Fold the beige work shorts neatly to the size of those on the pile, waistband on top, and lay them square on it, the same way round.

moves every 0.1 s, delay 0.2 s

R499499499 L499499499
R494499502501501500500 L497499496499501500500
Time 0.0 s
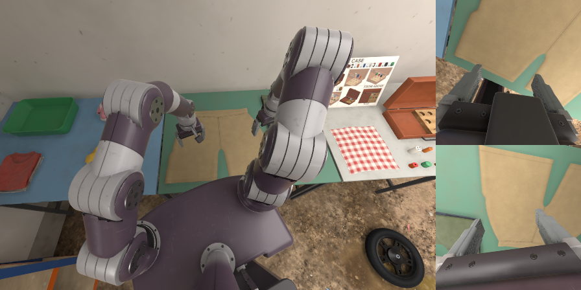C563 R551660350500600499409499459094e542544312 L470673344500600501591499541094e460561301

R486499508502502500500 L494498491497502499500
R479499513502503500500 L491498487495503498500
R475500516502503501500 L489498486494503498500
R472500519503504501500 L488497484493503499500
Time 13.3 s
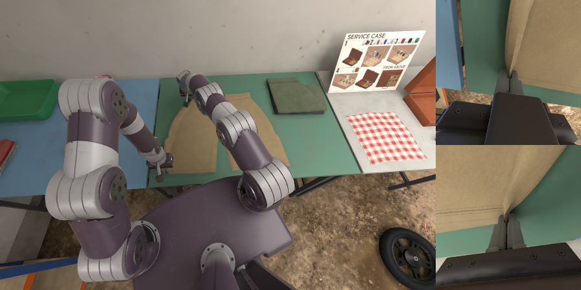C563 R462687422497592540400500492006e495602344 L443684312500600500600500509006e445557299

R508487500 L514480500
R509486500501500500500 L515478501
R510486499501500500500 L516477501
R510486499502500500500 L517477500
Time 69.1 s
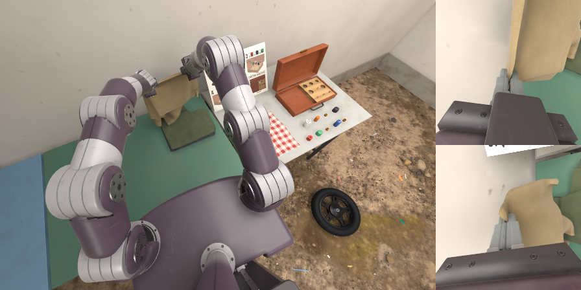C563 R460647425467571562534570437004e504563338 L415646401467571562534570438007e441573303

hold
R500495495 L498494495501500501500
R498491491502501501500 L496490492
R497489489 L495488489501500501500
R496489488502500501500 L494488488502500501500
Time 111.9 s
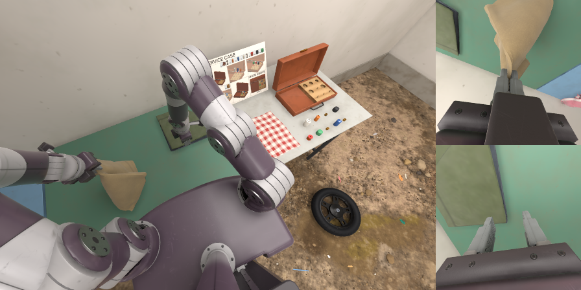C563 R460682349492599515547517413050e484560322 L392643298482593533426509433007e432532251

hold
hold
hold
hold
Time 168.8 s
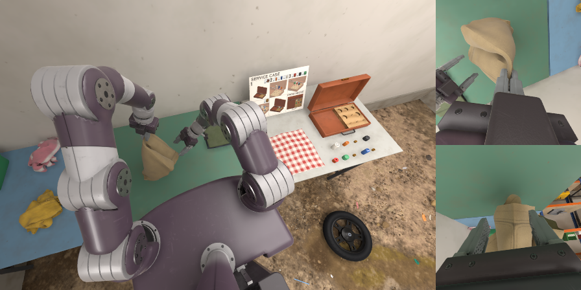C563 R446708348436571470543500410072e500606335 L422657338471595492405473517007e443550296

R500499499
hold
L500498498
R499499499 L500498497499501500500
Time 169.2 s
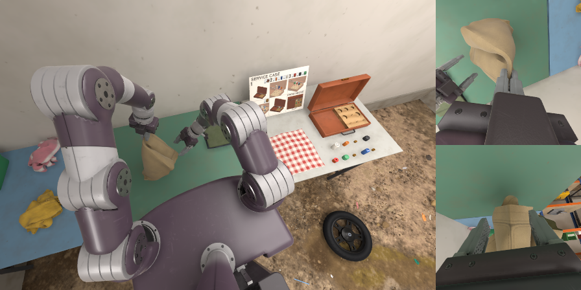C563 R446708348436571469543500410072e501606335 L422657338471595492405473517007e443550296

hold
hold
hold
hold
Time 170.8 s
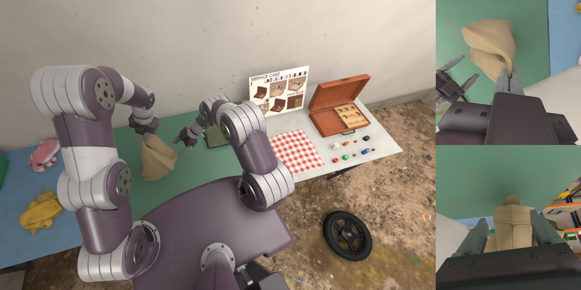C563 R445709347436571469543500410078e500608335 L422657338471595491405473518007e443550296

R493507493
R493507493
R493507494
R493507494500500500496
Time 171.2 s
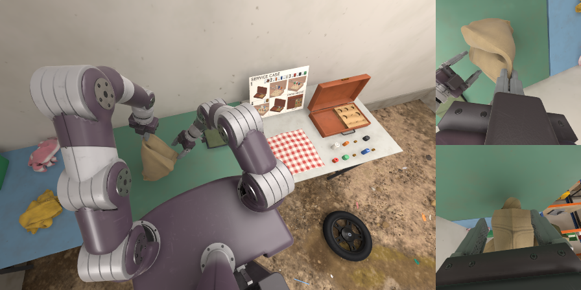C563 R442713344436571469543500410078e498611334 L422657338471595491405473518007e443550296

R495506495
R496504496
R498502496 L501499499
hold
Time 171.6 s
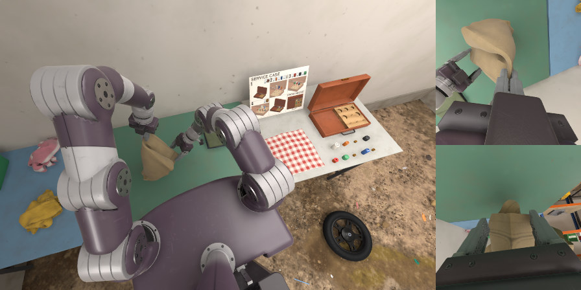C563 R439716343436571469544500410074e496614332 L422657338471595491405473518007e443550296

hold
R500499499500500500488
hold
hold
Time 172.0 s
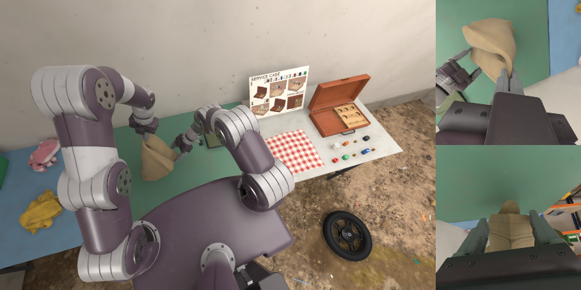C563 R439716342436571469544500410062e496614332 L422657338471595491405473518007e443550296

hold
R501499499501500500488
hold
hold
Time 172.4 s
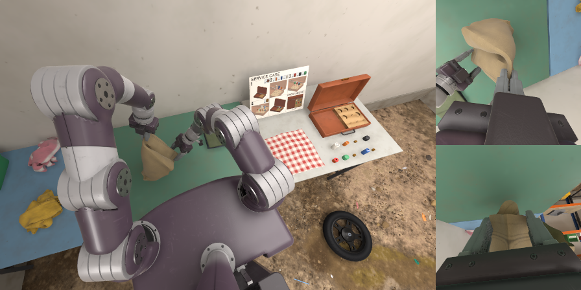C563 R439716342436571469544500410050e496614332 L422657338471595491405473518007e443550296

hold
R500499499500500500490
R500499499500500500490
R501499499500500500497
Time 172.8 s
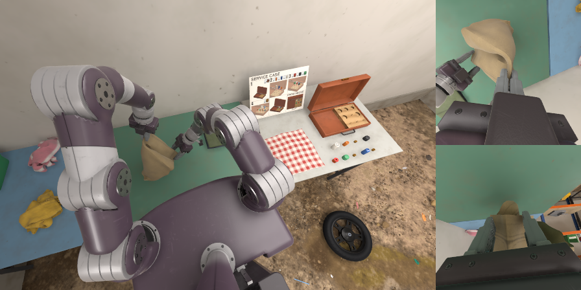C563 R439716342436571469544500410040e496614332 L422657338471595491405473518007e443550296

hold
hold
hold
R500499499500500500490
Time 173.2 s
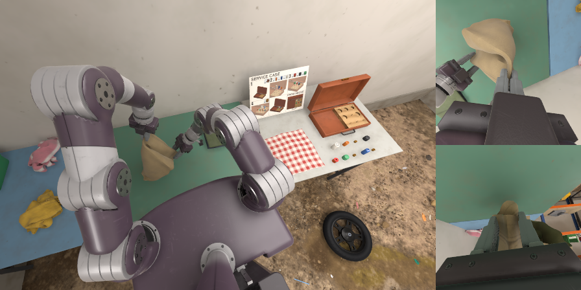C563 R439716342436571469544500410037e496614332 L422657338471595491405473518007e443550296

hold
R500499499500500500497
hold
hold
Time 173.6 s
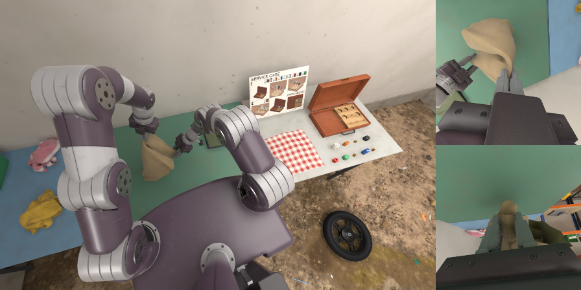C563 R439716342436571469544500410024e496614332 L422657338471595491405473518007e443550296

hold
R501499499500500500490
hold
hold
hold
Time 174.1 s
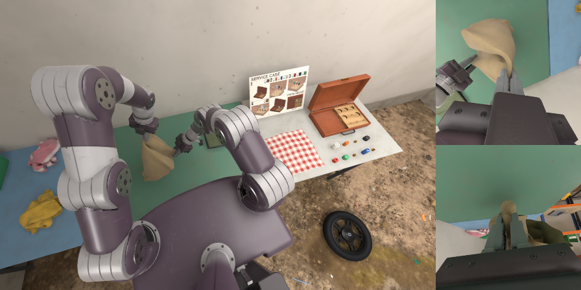C563 R439716342437571469544500410014e496614332 L422657338471595491405473518007e443550296

R500499499500500501493
hold
hold
hold
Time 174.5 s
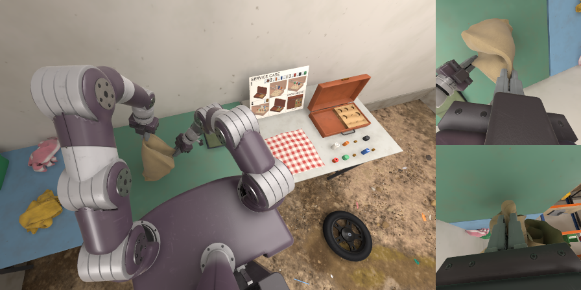C563 R439716342436570469544500410009e496614332 L422657338471595491405473518007e443550296

hold
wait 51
R505497501501499498500 L501498497503497499500
R509495504503498496500 L502498496505494497500
R511494505503497495500 L503498494506492496500
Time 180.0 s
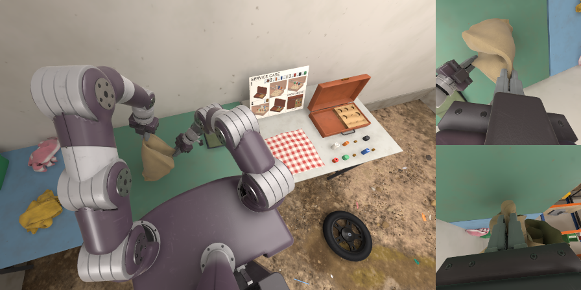C563 R440716343437571469544500410009e496614332 L422657337472596493405473516007e443549296

R512494505503497494500 L504498494507491495500
R513493507503496494500 L504499495507491495500
R514492508504496494500 L504498495508490495500
R515491508504496493500 L505498495508489494500
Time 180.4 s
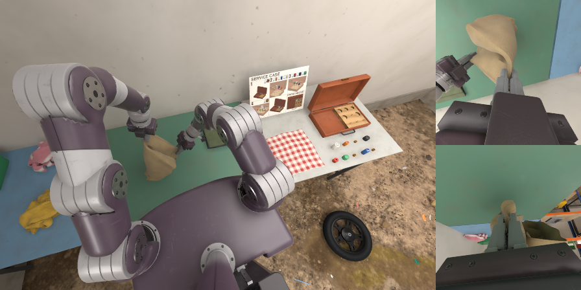C563 R446713347446578470549501413009e497608334 L424657336480598501402480498007e441546293

R514490507504495493500 L505498495508489494500
R515490508504495493500 L505498495509489494500
R515489508505495492500 L505498495510489494500
R515488508505495492500 L505497495509489494500
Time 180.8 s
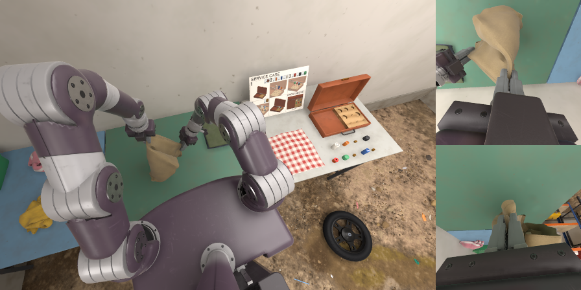C563 R452709350455584471554501416009e497601335 L426656334487599510402489481006e439542288

R515487508505494492500 L505497495507489494500
R515487509506494492500 L505498495503489496500
R514486510506494492500 L505498494500489498500
R513485512507494492500 L506498495498489498500
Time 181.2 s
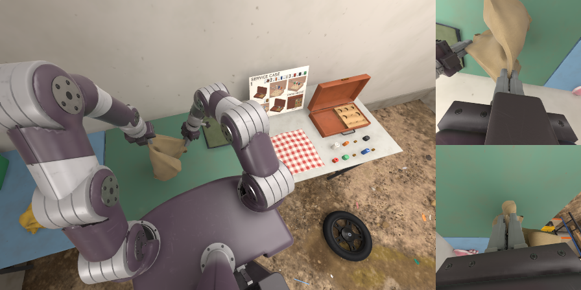C563 R459703356469592477562501422009e498593336 L428656333492598518407500462006e439540286

R513484513507494492500 L507497495497489498500
R512483514507494492500 L508497495497488499500
R510482514507494492500 L508498495497488499500
R509482513507494492500 L508498495497489499500
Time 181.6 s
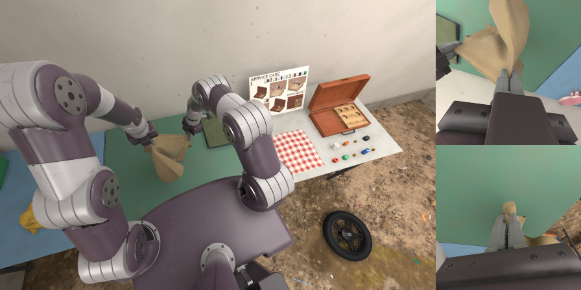C563 R463697361480596483569502427008e497585335 L431656331492599514414500449006e440540285

R508482513507494492500 L507497496498489498500
R506482512507494492500 L507498496498489498500
R505481511507494492500 L507498496498489499500
R503481509508493493500 L506498496498490499500
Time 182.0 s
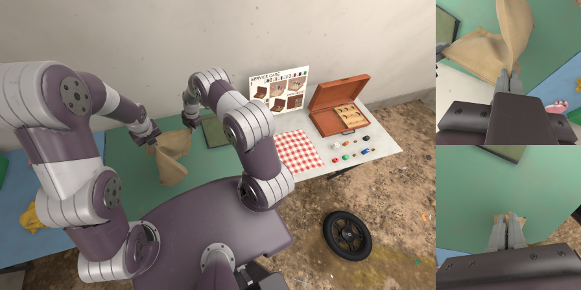C563 R466689367492599493575501434008e496579333 L434655330493599509424501434006e442540286

R501481509508493494500 L506499496499491498500
R501481508508494494500 L507499495500492497500
R501481507508495495500 L507498496500492498500
R501481507507495495500 L506498496500491498500
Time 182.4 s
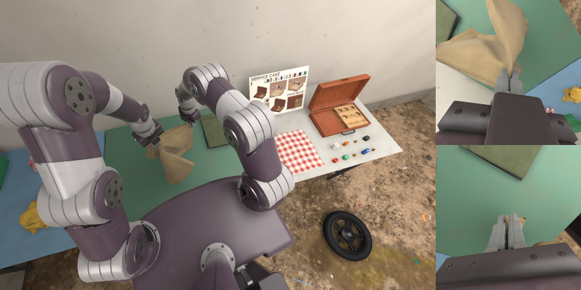C563 R467680372503600506582501443008e495573329 L437655328496600506436502423006e443540286

R500481507507494495500 L506499496500491497500
R499482507507494496500 L505499497500492497500
R500482506507495496500 L505499497500493498500
R500483505507495496500 L505499496499493498500
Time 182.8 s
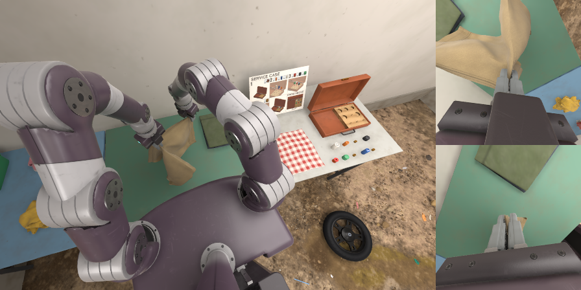C563 R467673376508598517587502451008e494569326 L439655327498600506446504416006e443540285

R499483505506495496500 L505499496499493498500
R499485504505496496500 L505499497500493498500
R499485504505497497500 L505498498500494499500
R499487504505497497500 L504498498500495499500
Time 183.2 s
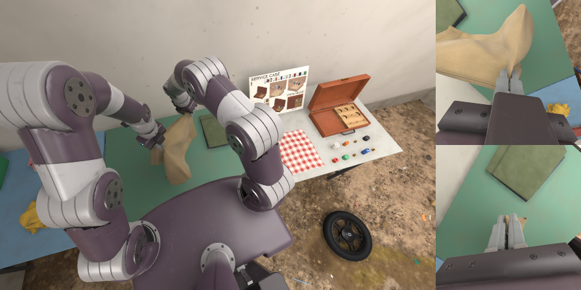C563 R466666379512596526590501457008e494565323 L441655327501600505456505411006e444540285

R499489503504497497500 L503499497500495499500
R500493501503498499500 L502499497500497499500
R500497500501499500500
hold
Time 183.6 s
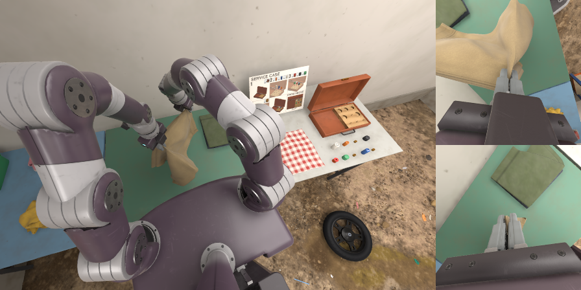C563 R465662380513594532592500460008e493563321 L442655326502600505460506408006e444539285

hold
hold
hold
hold
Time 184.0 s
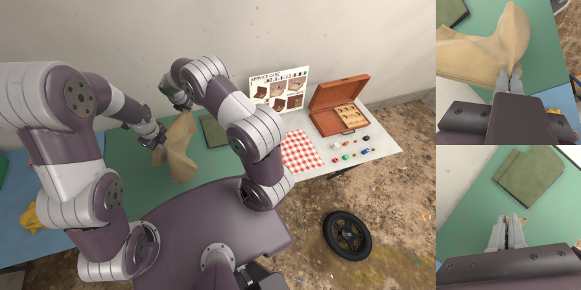C563 R465662380513594531592500461008e493563321 L442655326502600505460506408006e444539285

hold
hold
hold
hold
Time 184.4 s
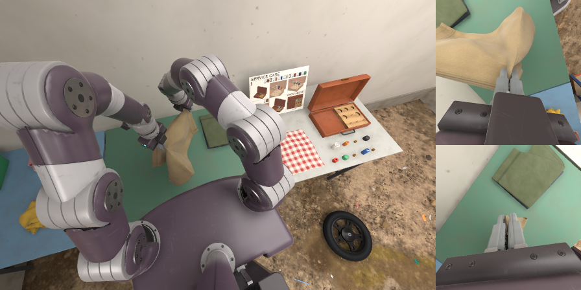C563 R465662380513594532592500461008e493563321 L442655326502600505460506408006e444539285

hold
hold
hold
hold
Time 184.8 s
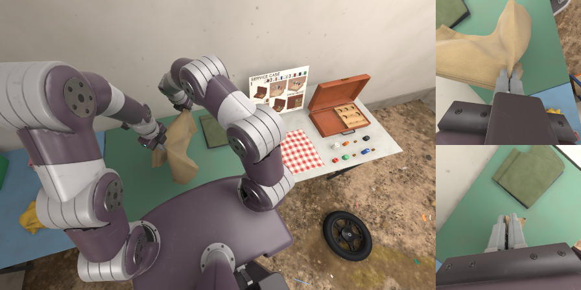C563 R465662380513594532592500461008e493563321 L442655326502600505460506408006e444539285

hold
hold
hold
hold
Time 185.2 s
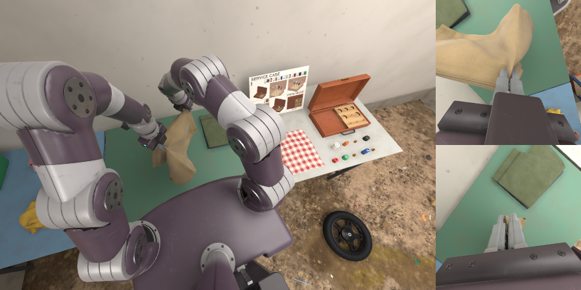C563 R465662380513594532592500461008e493563321 L442655326502600505460506408006e444539285

hold
hold
hold
hold
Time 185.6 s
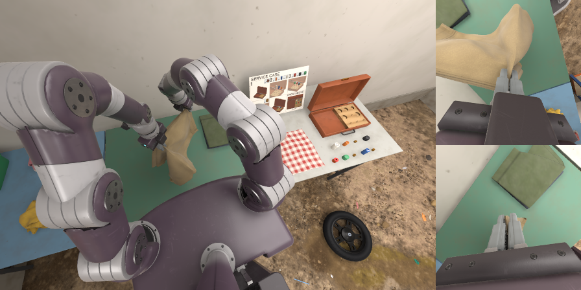C563 R465662380513594532592500461008e493563321 L442655326502600505460506408006e444539285

hold
hold
hold
hold
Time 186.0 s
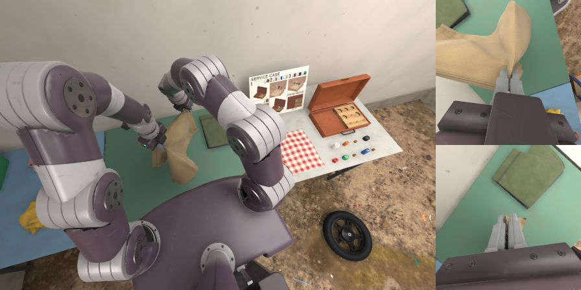C563 R465662380513594532592500461008e493563321 L442655326502600505460506408006e444539285

hold
hold
hold
hold
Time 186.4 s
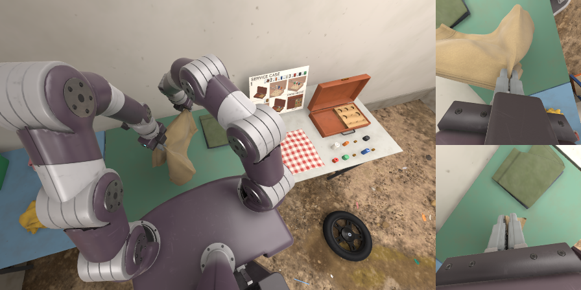C563 R465662380513594532592500461008e493563321 L442655326502600505460506408006e444539285

hold
hold
hold
hold
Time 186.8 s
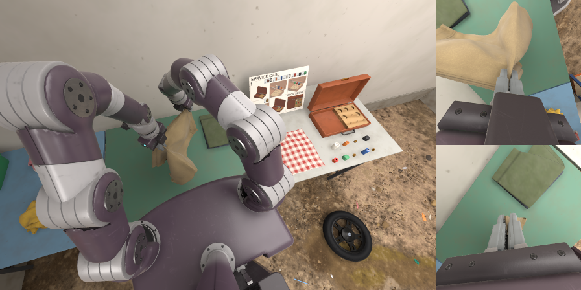C563 R465662380513594532592500461008e493563321 L442655326502600505460506408006e444539285

hold
hold
hold
hold
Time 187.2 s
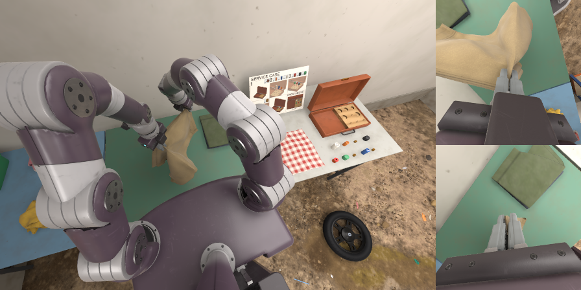C563 R465662380513594532592500461008e493563321 L442655326502600505460506408006e444539285

hold
hold
R506500500499499499500 L506500498500499499500
R511502500498498497500 L512501498500498498500
R514504500497498496500 L516503498501497498500
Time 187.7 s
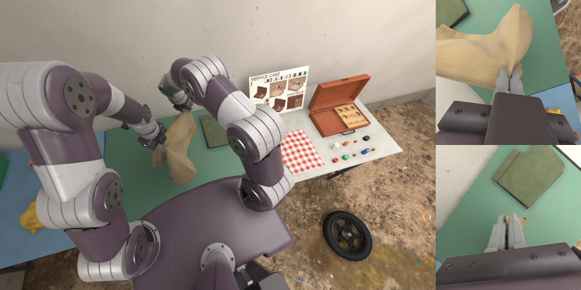C563 R465662380513594531592500461008e494563321 L443655326502600505461506408006e444539285

R514505501497497496500 L517504498501497498500
R514506501497497496500 L518505497501497497500
R515507500497497496500 L519507497501496497500
R514508500496496495500 L519508496501496497500
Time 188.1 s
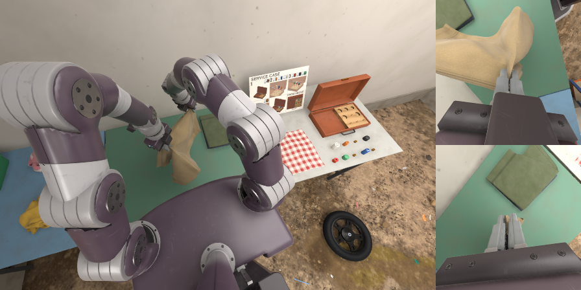C563 R472665381518594527593492465008e494565323 L450658327506600508465509407006e447540286

R512509499496496495500 L519509496501496496500
R510510499497496495500 L518510496501496496500
R508512499497496494500 L516511495501495496500
R507512498497497494500 L515512495501495496500
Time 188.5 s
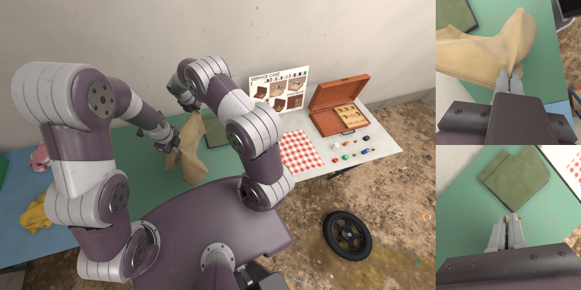C563 R477669381524594523594483472008e494568326 L459662326510599510472513405006e451543288

R506512498497497495500 L514513496501496496500
R506513498498496495500 L512513496501496496500
R505513498498497495500 L510513496501496497500
R503510498498497496500 L508512496501497497500
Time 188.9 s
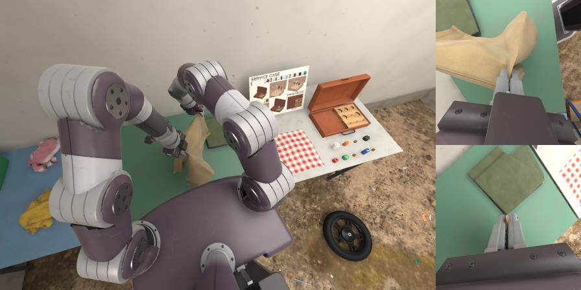C563 R480676380531593521594474478008e493573328 L465668325514598513479515403006e453547291

R502508498499498497500 L507510496501498498500
R501505498 L504505496501498499500
hold
R500499498500499500500
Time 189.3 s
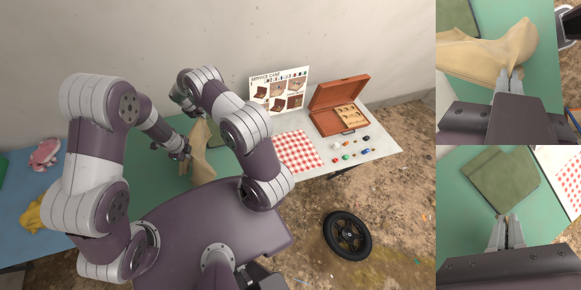C563 R481680380534592520593469481008e491577330 L467673324516598514483517403006e455551291

hold
hold
hold
hold
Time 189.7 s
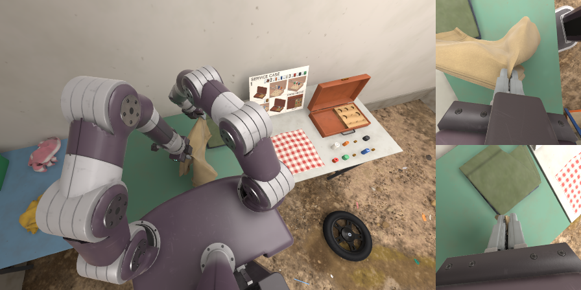C563 R481680380534592520593469482008e491577330 L467673324516598515483517403006e455551291

hold
hold
hold
hold
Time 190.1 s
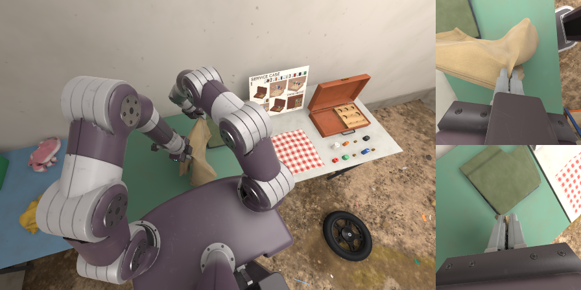C563 R481680380534592520593469482008e491577330 L467673324516598515483517403006e455551291

hold
hold
hold
hold
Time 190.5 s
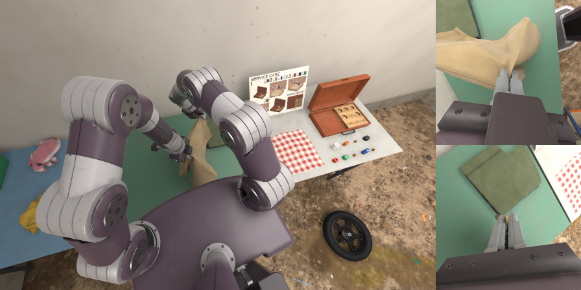C563 R481680380534592520593469482008e491577330 L467673324516598515483517403006e455551291

hold
hold
hold
B501502500
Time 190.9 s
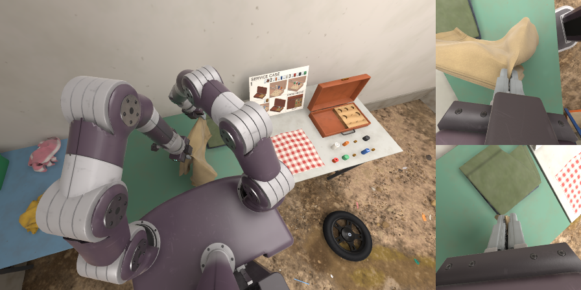C563 R481680380534592520593469482008e491577330 L467673324516598515483517403006e455551291

B507510500
B515521500
L495500499500500499500 B524533500
B529541500
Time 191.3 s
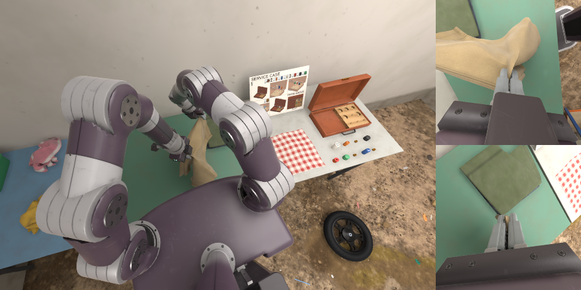C563 R479679380534592520594470481008e486577331 L466673324515598515483517403006e450551292

B532545500
B532545500
B530542500
B525534500
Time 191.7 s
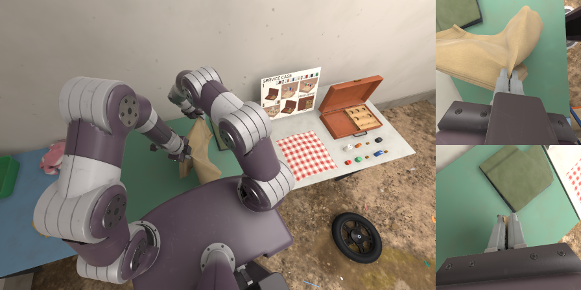C563 R481680380535592520593469482008e493577329 L468673324517597515484517403006e456551291

B517523500
B508512500
hold
R505498499
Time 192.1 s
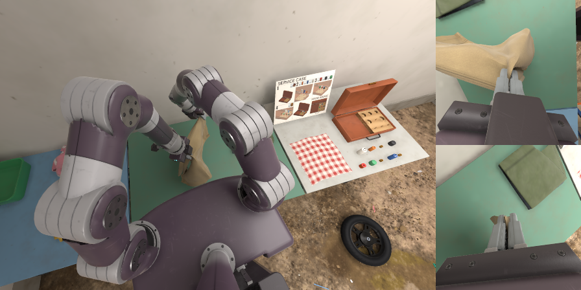C563 R482680379535592520593469482008e494576329 L469673323517597515483517403006e457551290

hold
hold
hold
hold
